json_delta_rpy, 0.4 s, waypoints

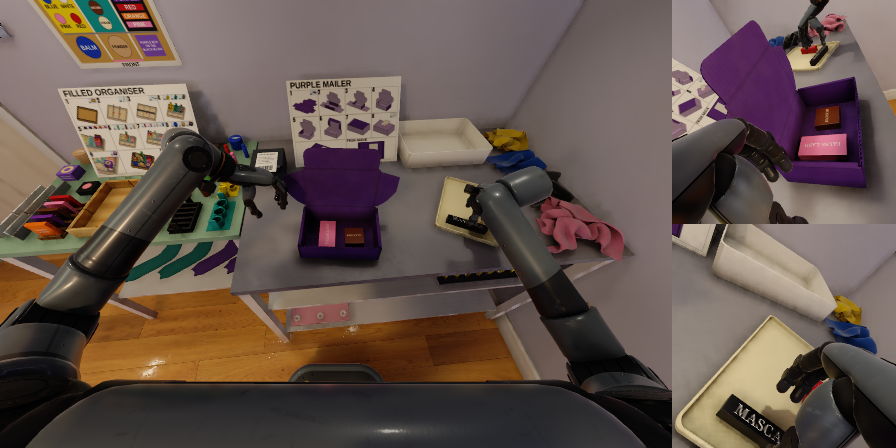R 563 -412 72, -2 1 -100, 91 -41 -2, 56, tips 17 10 124, 27 83 125, 6 83 125, -16 83 121. L 514 173 149, -14 -9 -99, -55 84 0, 47, tips 17 -15 123, 26 -78 124, 6 -79 125, -15 -79 121. Base. Head 0 53. Camera 125 0 590, 61 0 -80, 0 -100 0

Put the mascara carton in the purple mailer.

{"right": {"position": {"x": -0.7, "y": 0.1, "z": -2.3}, "rotation": {"roll": -0.2, "pitch": -0.2, "yaw": 0.1}, "thumb": {"thumb_x": 0.1, "thumb_y": 0.4, "thumb_z": 0.0}, "index": {"index_x": -0.4, "index_y": 0.0, "index_z": 0.0}, "middle": {"middle_x": 0.0, "middle_y": 0.2, "middle_z": 0.0}, "ring": {"ring_x": 0.3, "ring_y": 0.2, "ring_z": 0.0}}, "left": {"position": {"x": 0.0, "y": 0.2, "z": 0.9}, "thumb": {"thumb_x": -0.1, "thumb_y": 0.1, "thumb_z": 0.0}, "index": {"index_x": -0.2, "index_y": 0.5, "index_z": 0.0}, "middle": {"middle_x": 0.0, "middle_y": 0.2, "middle_z": -0.2}, "ring": {"ring_x": 0.1, "ring_y": 0.0, "ring_z": 0.0}}, "head": {"pan": -0.2, "tilt": 0.0}}
